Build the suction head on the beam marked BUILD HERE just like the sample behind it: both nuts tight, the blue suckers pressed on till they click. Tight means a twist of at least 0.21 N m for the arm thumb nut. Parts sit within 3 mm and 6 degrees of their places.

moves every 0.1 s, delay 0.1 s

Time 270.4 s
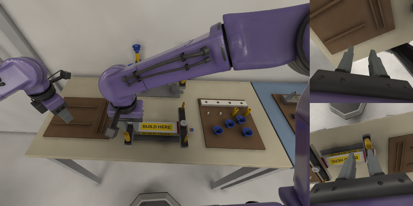C553 R479614309499600500400499504030e549520286 L414618322500600500580500440038e367570253

R568512522
R570513522e553504501
R570514521e553507500
R570514522e553510499
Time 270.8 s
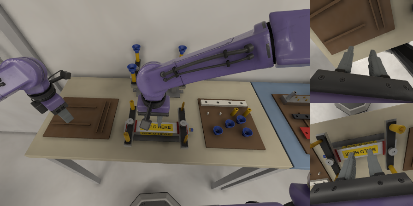C553 R499617315499600500400499505030e564519286 L414619322500600500580500440038e366570253

R570515522e551511496
R571515522e550513493
R571515522e549515491
R571514522e547517489
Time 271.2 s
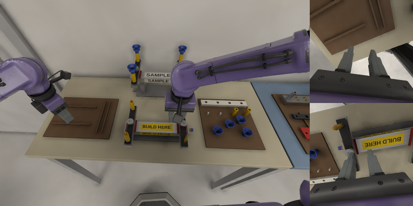C553 R521622322499600500400499505030e580522285 L414619322500600500580500440038e366570253

R571514522e545518488
R571514523e543520487
R571514523e541521486
R571515523e538522486
